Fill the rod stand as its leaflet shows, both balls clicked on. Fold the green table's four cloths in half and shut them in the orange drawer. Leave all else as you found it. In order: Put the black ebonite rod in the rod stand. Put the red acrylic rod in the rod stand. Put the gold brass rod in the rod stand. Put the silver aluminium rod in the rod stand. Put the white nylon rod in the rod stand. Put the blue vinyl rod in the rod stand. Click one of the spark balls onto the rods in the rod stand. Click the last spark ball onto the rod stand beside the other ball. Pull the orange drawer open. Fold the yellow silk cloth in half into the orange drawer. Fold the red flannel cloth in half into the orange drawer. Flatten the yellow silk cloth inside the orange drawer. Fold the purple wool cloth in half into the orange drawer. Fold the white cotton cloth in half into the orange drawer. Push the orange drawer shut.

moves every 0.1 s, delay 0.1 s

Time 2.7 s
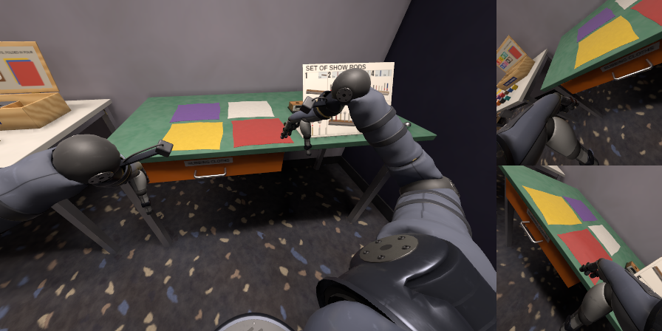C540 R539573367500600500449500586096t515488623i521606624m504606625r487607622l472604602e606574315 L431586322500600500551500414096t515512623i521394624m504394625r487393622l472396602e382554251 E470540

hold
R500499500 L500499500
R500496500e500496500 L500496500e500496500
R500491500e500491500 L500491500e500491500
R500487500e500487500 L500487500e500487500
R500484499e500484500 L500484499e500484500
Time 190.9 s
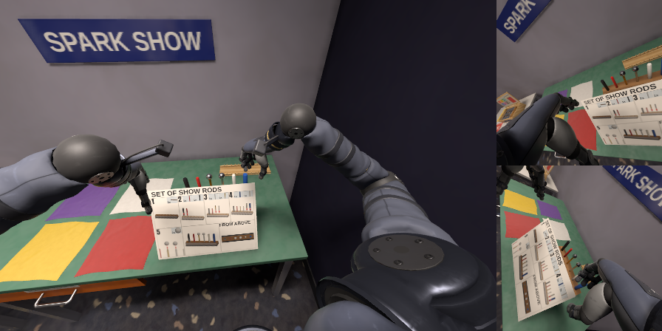C540 R505586347500600500426499567042t515518624i521575626m504575625r487576622l473578610e589582327 L431585323500600500551500414096t515512623i521394624m504394625r487393622l472396602e382554252 E470540

B501500509
B501500517
B500500526
L499499497 B500500535
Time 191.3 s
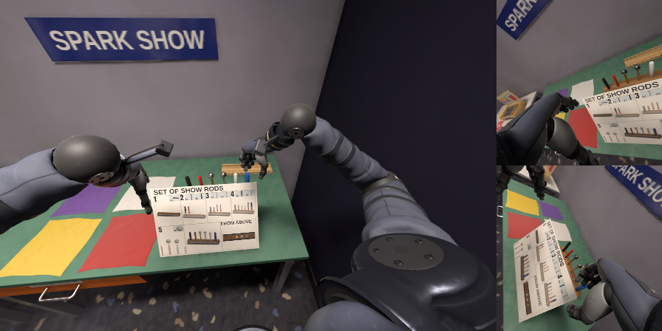C540 R505586346500600500426500567042t515518624i521575626m504575625r487576622l473578610e590582325 L431586322500600500551500414096t515512623i521394624m504394625r487393622l472396602e382554250 E470540

R499499498 B500500543
B500500549
B500500556
B500500562
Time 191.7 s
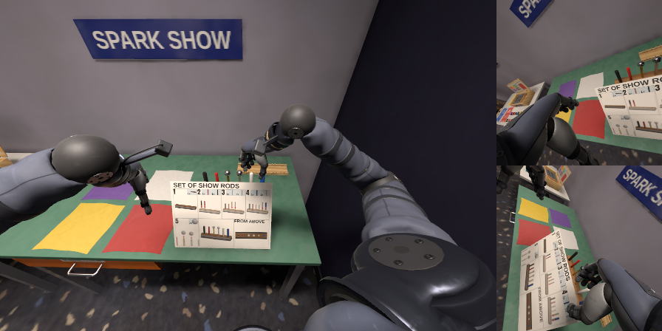C540 R504586346500600500426500567042t515518624i521575626m504575625r487576622l473578610e589582326 L431586322500600500551500414096t515512623i521394624m504394625r487393622l472396602e382554251 E470540

L499500499 B500500568
R499499498 B500500573
B500500577
B500500580
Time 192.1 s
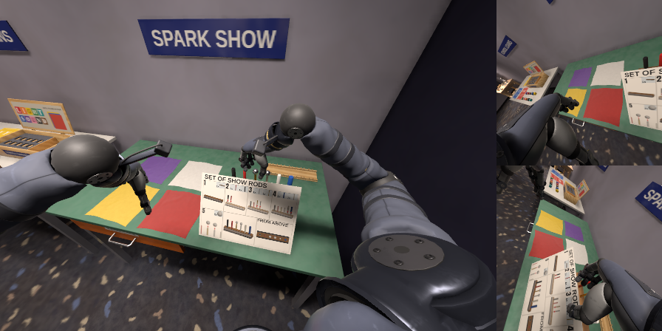C540 R504586346500600500426500567042t515518624i521575626m504575625r487576622l473578610e589582326 L431586322500600500551500414096t515512623i521394624m504394625r487393622l472396602e382554250 E470540

R500500500500499500500 B500500582
B500500583
B500500584
B500500584
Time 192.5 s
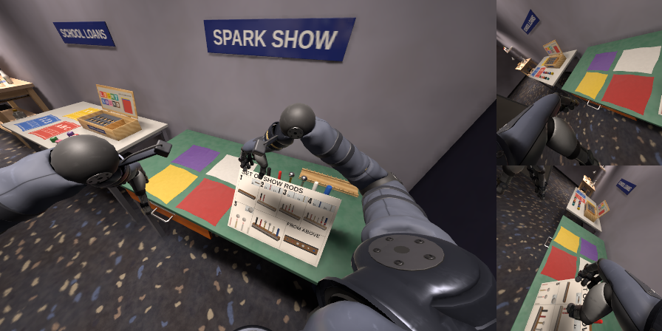C540 R504586346500600500425500566042t515518624i521575626m504575625r487576622l473578610e589582326 L431586322500600500551500414096t515512623i521394624m504394625r487393622l472396602e382554250 E470540

B500500583
B500500581
B500500578
B500500574
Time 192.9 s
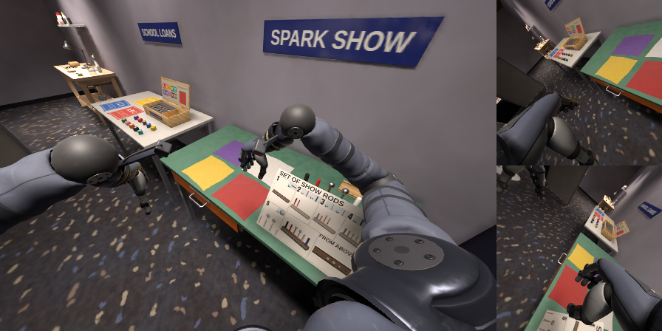C540 R504586346500600500425500566042t515518624i521575626m504575625r487576622l473578610e590582326 L431586322500600500551500414096t515512623i521394624m504394625r487393622l472396602e382554250 E470540

B500500569
B500500564
B500500557
B500500551
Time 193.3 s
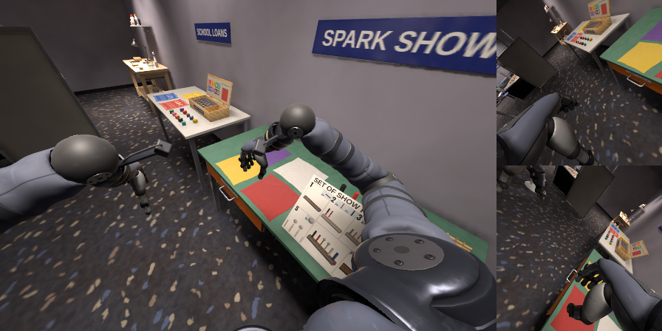C540 R504586346500600500425500566042t515518624i521575626m504575625r487576622l473578610e590582326 L431586322500600500551500414096t515512623i521394624m504394625r487393622l472396602e382554250 E470540

B500500543
B500500536
R502500500500501500500 L502500500 B500500528
B500500520
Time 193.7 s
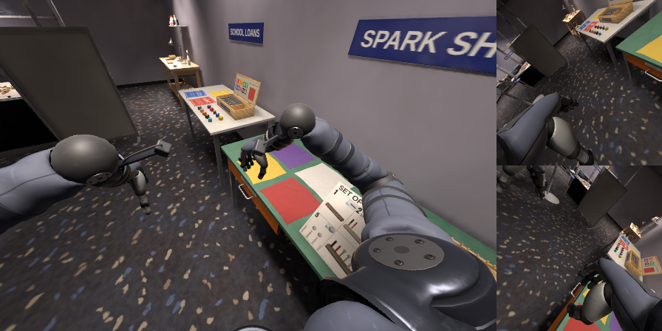C540 R504586346500600500425500566042t515518624i521575626m504575625r487576622l473578610e590582326 L431586322500600500551500414096t515512623i521394624m504394625r487393622l472396602e382554250 E470540

L501500501 B500500510
R501500500 L501499501 B501500503
B505500500
B511500499
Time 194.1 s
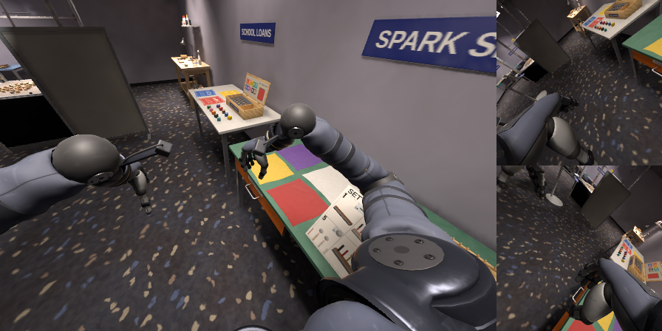C540 R505586346500600500426500567042t515518624i521575626m504575625r487576622l473578610e590582326 L431586322500600500551500414096t515512623i521394624m504394625r487393622l472396602e382554251 E470540

B517500499
B524500500
B530500500
B535500500
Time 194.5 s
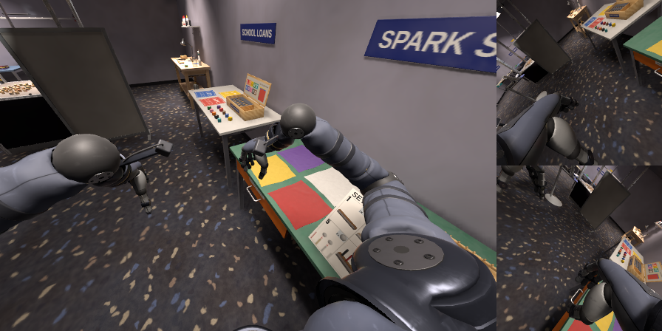C540 R505586347500600500426500567042t515518624i521575626m504575625r487576622l473578610e589582327 L431585323500600500551500414096t515512623i521394624m504394625r487393622l472396602e382554251 E470540

B540500500
B546500500
B551500499
B555500499
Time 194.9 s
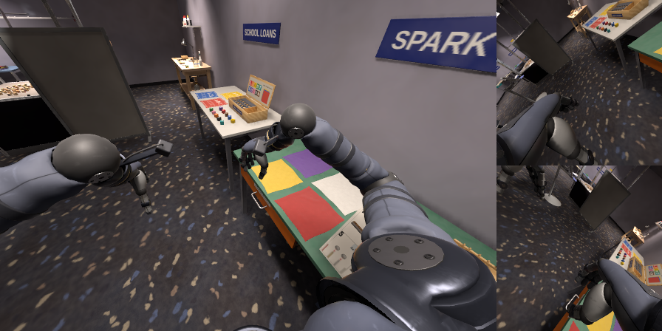C540 R505586347500600500426500567042t515518624i521575626m504575625r487576622l473578610e589582327 L431585323500600500551500414096t515512623i521394624m504394625r487393622l472396602e382554251 E470540

B559500500
B563500500
B566500500
B569500500
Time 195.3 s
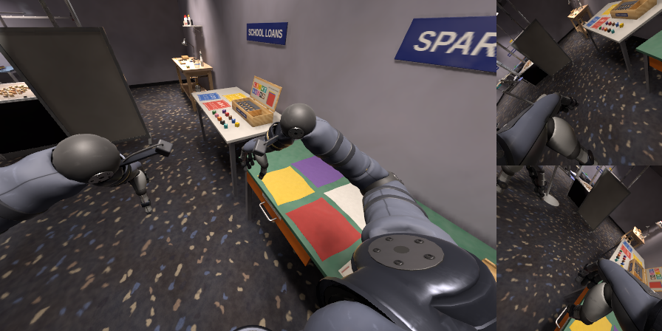C540 R505586346500600500426500567042t515518624i521575626m504575625r487576622l473578610e590582326 L431586322500600500551500414096t515512623i521394624m504394625r487393622l472396602e382554251 E470540

B571500500
B572500500
B573500500
B574500500
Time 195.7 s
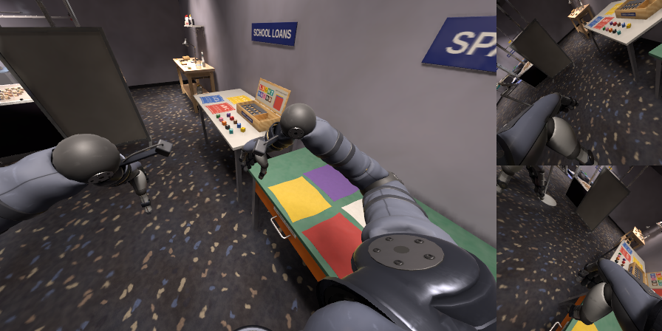C540 R505586346500600500426500567042t515518624i521575626m504575625r487576622l473578610e590582326 L431586322500600500551500414096t515512623i521394624m504394625r487393622l472396602e382554251 E470540

B575500500
B574500499
B573500499
B571500500
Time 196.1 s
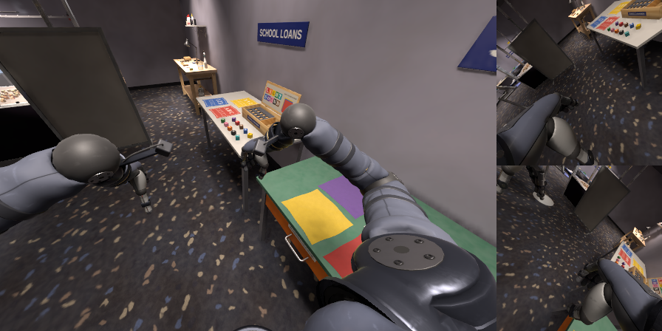C540 R505586346500600500426500567042t515518624i521575626m504575625r487576622l473578610e590582326 L431586322500600500551500414096t515512623i521394624m504394625r487393622l472396602e382554251 E470540

B569500500
B566500500
B564500500
B560500500
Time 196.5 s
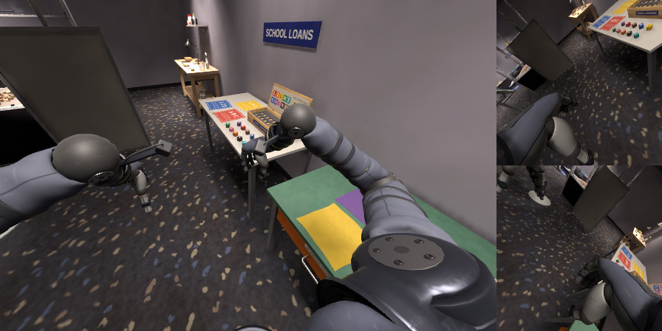C540 R505586346500600500426500567042t515518624i521575626m504575625r487576622l473578610e590582326 L431586322500600500551500414096t515512623i521394624m504394625r487393622l472396602e382554251 E470540

B556500500
B552500500
B547500500
B542500499
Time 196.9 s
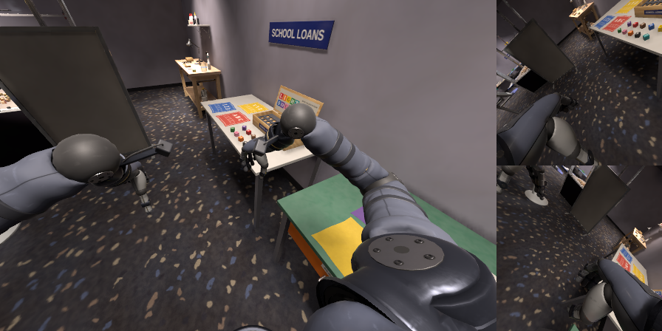C540 R505586346500600500426500567042t515518624i521575626m504575625r487576622l473578610e590582326 L431586322500600500551500414096t515512623i521394624m504394625r487393622l472396602e382554250 E470540

B536500500
B531500500
B525500500
B519500500
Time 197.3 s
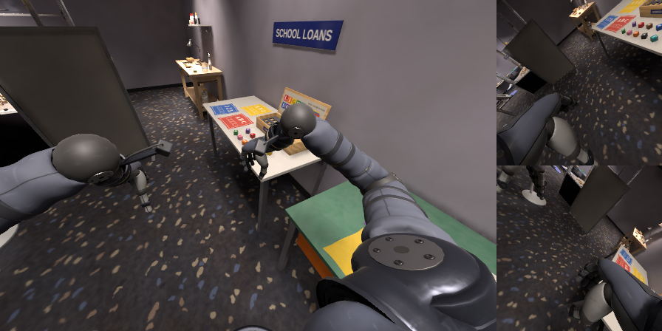C540 R505586346500600500426500567042t515518624i521575626m504575625r487576622l473578610e590582325 L431586322500600499551500414096t515512623i521394624m504394625r487393622l472396602e382554250 E470540

B513500500
B507500500
B502500498
B499500493
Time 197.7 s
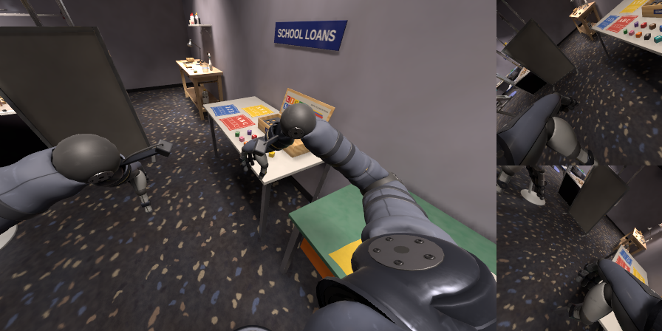C540 R505586346500600500426500567042t515518624i521575626m504575625r487576622l473578610e590582325 L431586322500600500551500414096t515512623i521394624m504394625r487393622l472396602e382554250 E470540

B499500486
B500500479
R501500501 L501501501 B500500472
L501501502 B500500465
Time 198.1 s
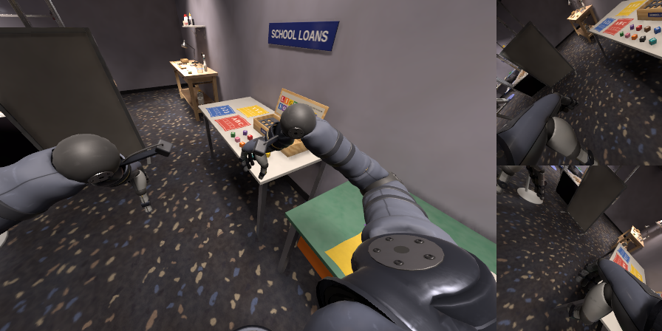C540 R505586346500600500426500567042t515518624i521575626m504575625r487576622l473578610e590582326 L431586323500600500551500414096t515512623i521394624m504394625r487393622l472396602e382554251 E470540

R501500500 B500500459
B500500453
R502500499 B500500447
B500500442
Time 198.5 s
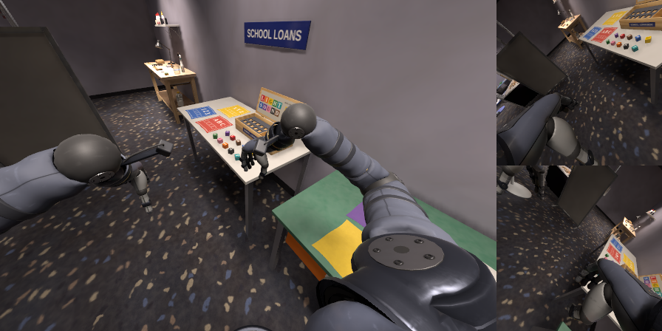C540 R505586346500600500426500567042t515518624i521575626m504575625r487576622l473578610e590582326 L431586323500600500551500414096t515512623i521394624m504394625r487393622l472396602e382554251 E470540

B500500437
L501500501 B500500433
B500500428
B500500424
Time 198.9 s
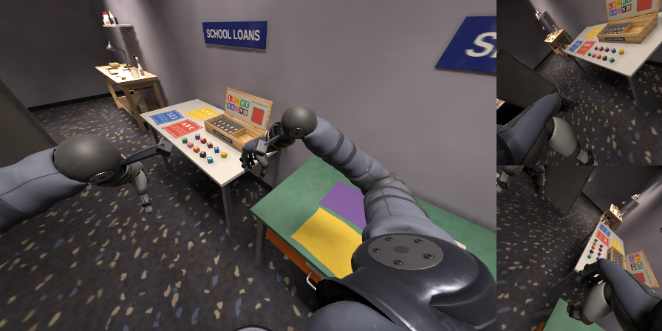C540 R505586346500600500426500567042t515518624i521575626m504575625r487576622l473578610e591582326 L431586323500600500551500414096t515512623i521394624m504394625r487393622l472396602e383554251 E470540

B500500421
B500500419
B500500417
B500500415
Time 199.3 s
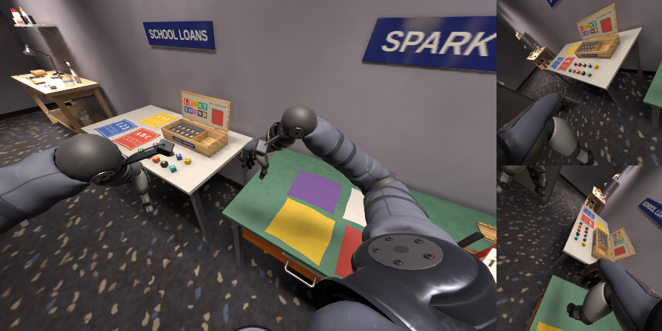C540 R505586346500600500426500567042t515518624i521575626m504575625r487576622l473578610e590582326 L432586323500600500551500414096t515512623i521394624m504394625r487393622l472396602e382554251 E470540

R501499499 B500500414
B500500413
B500500414
R500500500 B500500414
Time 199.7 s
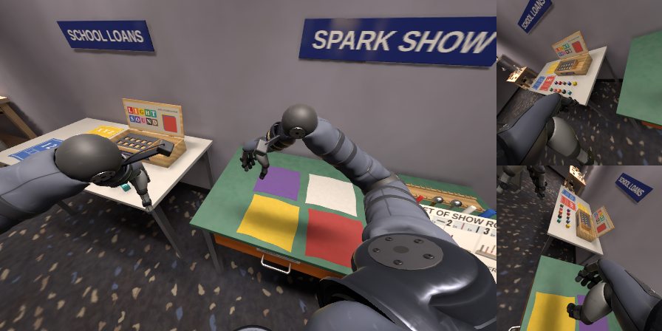C540 R505586346500600500426500567042t515518624i521575626m504575625r487576622l473578610e591582325 L432586323500600500551500414096t515512623i521394624m504394625r487393622l472396602e383554251 E470540

B500500416
B500500418
B500500420
B500500423
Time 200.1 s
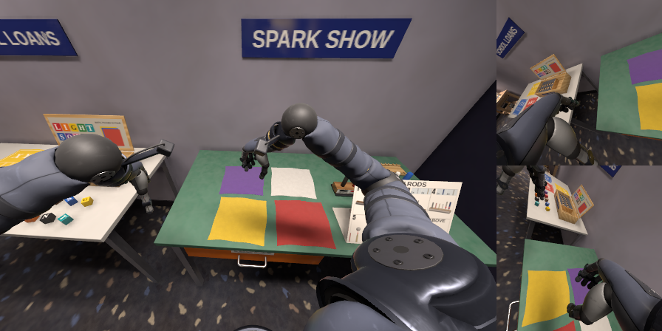C540 R505586346500600500426500567042t515518624i521575626m504575625r487576622l473578610e590582325 L432586323500600500551500414096t515512623i521394624m504394625r487393622l472396602e382554251 E470540

B500500427
B500500431
B500500435
B500500440
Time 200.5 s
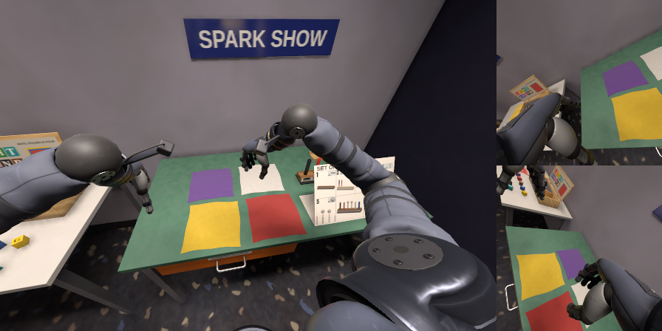C540 R505586346500600500426500567042t515518624i521575626m504575625r487576622l473578610e590582325 L431586323500600500551500414096t515512623i521394624m504394625r487393622l472396602e382554251 E470540

R499500499 B500500446
B500500451
L499500499 B500500457
B500500463
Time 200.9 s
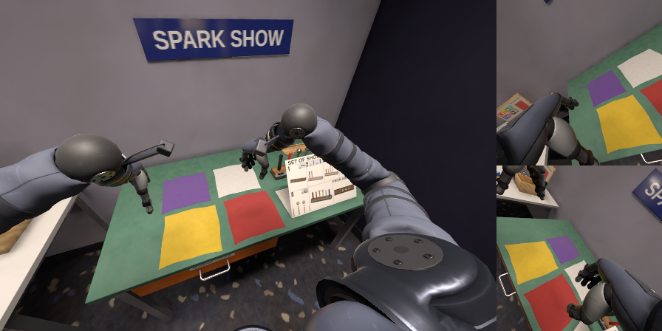C540 R505586346500600500426500567042t515518624i521575626m504575625r487576622l473578610e590582326 L431586323500600500551500414096t515512623i521394624m504394625r487393622l472396602e382554251 E470540

L499500499 B500500470
R499499500 B500500477
L499500499 B500500484
R498500499 L498500499 B500500491
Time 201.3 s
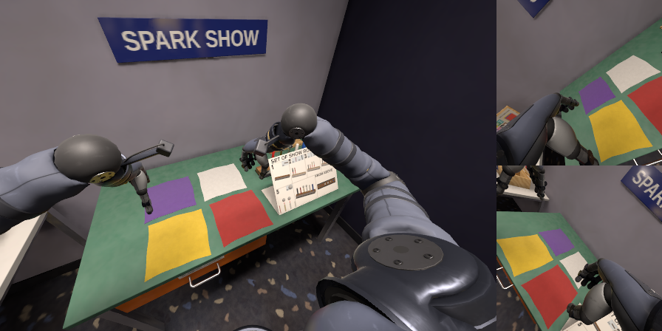C540 R505586346500600500426500567042t515518624i521575626m504575625r487576622l473578610e590582326 L431586323500600500551500414096t515512623i521394624m504394625r487393622l472396602e382554251 E470540

R498500499
hold
hold
hold
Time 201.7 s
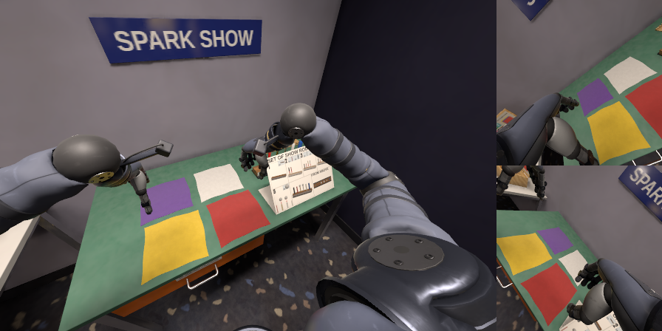C540 R505586346500600500426500567042t515518624i521575626m504575625r487576622l473578610e590582326 L431586323500600500551500414096t515512623i521394624m504394625r487393622l472396602e382554251 E470540

hold
R500501500 L500501500
R500505500e500505500 L500505500e500505500
R500511500e500512500 L500511500e500511500
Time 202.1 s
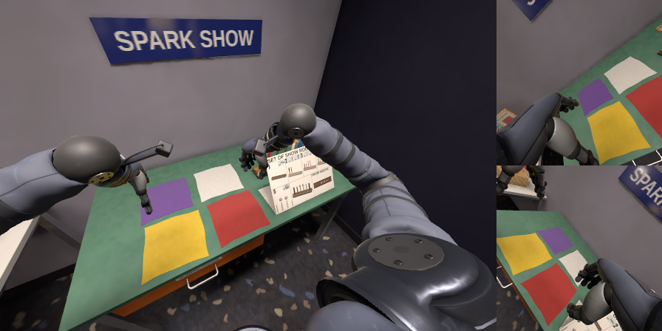C540 R505586346500600500426500567042t515518624i521575626m504575625r487576622l473578610e590582326 L431586323500600500551500414096t515512623i521394624m504394625r487393622l472396602e382554251 E470540

R500517500e500518500 L500517500e500518500
R500523500e501521499 L500523500e500522500
R500527500e502523498 L500526500e500524499
R500525500e502523498 L500525500e500524500
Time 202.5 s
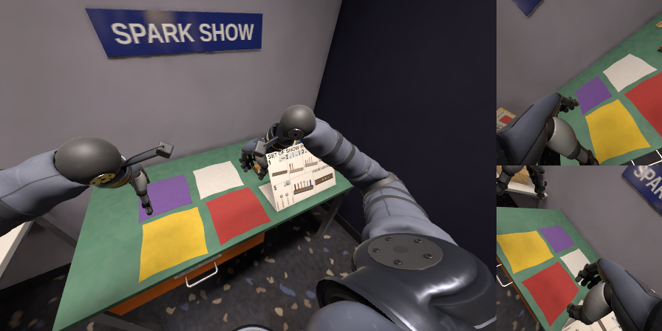C540 R505587346500600500426500567042t515518624i521575626m504575625r487576622l473578610e590581326 L431587322500600500551500414096t515512623i521394624m504394625r487393622l472396602e382554251 E470540

R500520499e500520500 L500521500e500521500
R500519499e500520501 L500519499e500520500
R500522500e500522500 L500521499e500521500
R500522500e500522500 L500522500e500522500
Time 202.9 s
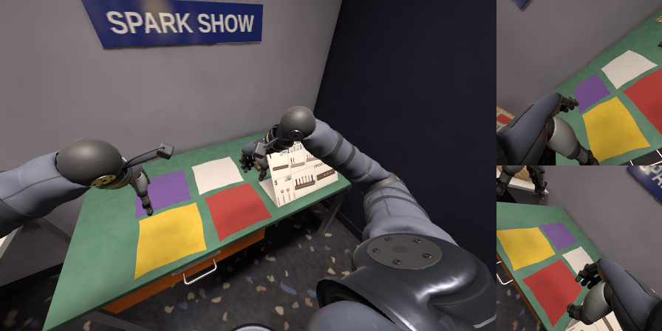C540 R505587346500600500426500567042t515518624i521575626m504575625r487576622l473578610e590581325 L431587322500600500551500414096t515512623i521394624m504394625r487393622l472396602e382554251 E470540

R500521500e500521500 L500521500e500521500
R500521500e500521500 L500521500e500521500
R500521500e500521500 L500521500e500521500
R500520499e499521501 L500520500e500521500
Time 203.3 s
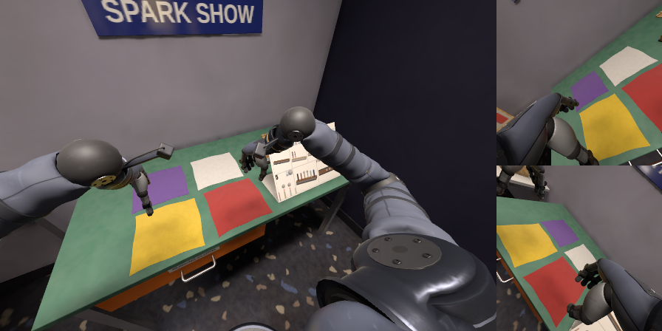C540 R505588346500600500426500567042t515518624i521575626m504575625r487576622l473578610e591581325 L431588323500600500551500414096t515512623i521394624m504394625r487393622l472396602e382554251 E470540

R500520499e499522501 L500521500e500522500
R500519500e499522501 L500519500e500521500
R500515500e497519502 L500515500e500517500
R500508500e498511502 L500508500e500510500
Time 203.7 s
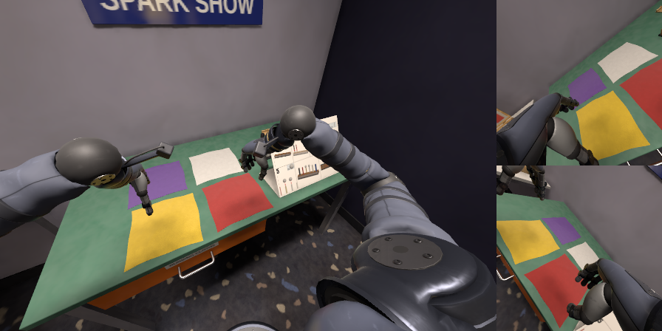C540 R505587346500600500426500567042t515518624i521575626m504575625r487576622l473578610e590581325 L431587323500600500551500414096t515512623i521394624m504394625r487393622l472396602e382554251 E470540

hold
hold
L500500499
hold
